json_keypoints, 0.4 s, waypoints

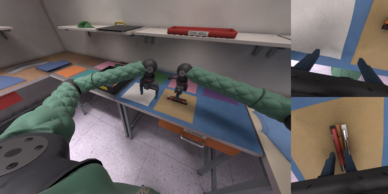R 721 44 800, 0 0 -100, 100 -4 0, 23. L 627 230 831, 0 0 -100, -6 -100 0, 100. Base. Camera 140 37 1268, 69 31 -66, 41 -91 0
{"right": {"points": [721.7, 44.2, 920.2, 699.9, 44.8, 800.3, 742.7, 43.0, 800.2]}, "left": {"points": [627.8, 230.4, 951.3, 624.0, 170.1, 831.5, 630.8, 289.9, 831.0]}, "base": [0.0, 0.0, 0.000]}

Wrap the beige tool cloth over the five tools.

{"right": {"points": [748.0, 19.6, 941.7, 723.6, 20.3, 821.7, 772.4, 18.3, 821.7]}, "left": {"points": [659.2, 212.9, 951.0, 643.2, 162.5, 831.0, 675.7, 263.4, 831.1]}, "base": [0.0, 0.1, 0.000]}
